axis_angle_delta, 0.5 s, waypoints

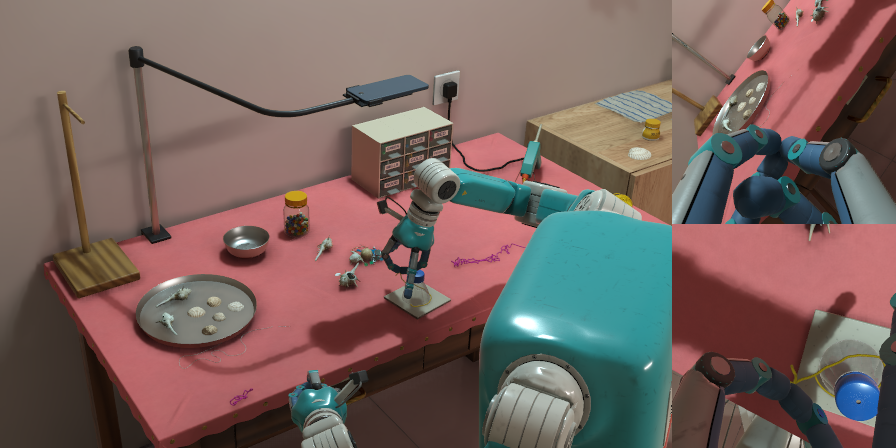R 432 -276 87, 26 18 -95, -80 -51 -32, 0, tips 0 -4 111, 87 0 116, 0 5 111, -87 0 116. L 417 148 120, 54 -81 -24, -83 -56 1, 0, tips 0 6 123, 12 0 124, 0 -6 122, 17 0 79. Camera -106 1186 1106, 36 -78 -50, -91 -42 0

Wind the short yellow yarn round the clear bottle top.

right position: -5.3 0.4 -1.2; rotation: 0.15 0.87 0.47 0.3; thumb: 0.0 0.3 -0.2; index: 0.0 0.0 -0.1; middle: 0.0 -0.5 -0.3; ring: -0.1 0.0 -0.1
left position: 0.0 0.0 0.0; rotation: 0.99 0.16 0.03 0.3; thumb: 0.0 0.0 0.0; index: 0.0 0.0 0.0; middle: 0.0 0.0 0.0; ring: 0.0 0.0 0.1
